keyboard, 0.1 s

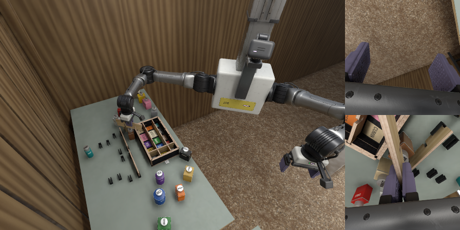R -263 813 759, -3 100 0, -26 -1 -97, 5. L 479 627 347, 0 100 0, -97 0 23, 94. Camera 961, 0 70 72, 100 0 0

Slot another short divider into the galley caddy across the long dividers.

R> d11 r1 w6 q4 x5
